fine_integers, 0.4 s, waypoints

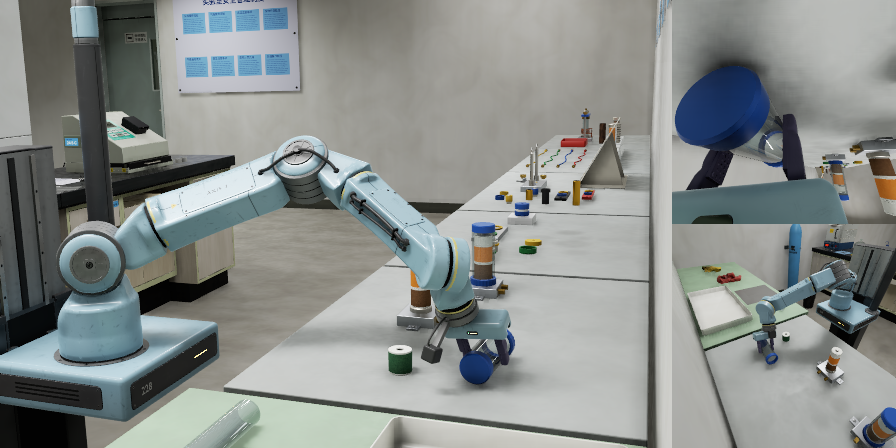R 711 124 27, 16 39 -91, -98 13 -11, 50. Camera 967 -1145 498, -35 92 -18, 93 36 -3
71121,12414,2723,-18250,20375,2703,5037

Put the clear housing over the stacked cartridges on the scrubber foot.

70260,13331,10143,-12928,23551,4625,4377
